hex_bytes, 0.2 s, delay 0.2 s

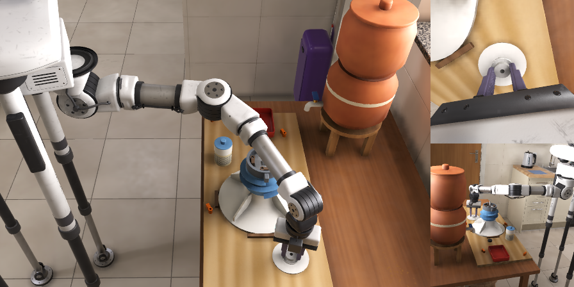R 212 1037 600, -1 100 0, 97 1 -25, 30. Camera 1078, 0 72 70, 100 -1 0

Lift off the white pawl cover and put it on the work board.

8008008008008008009A5
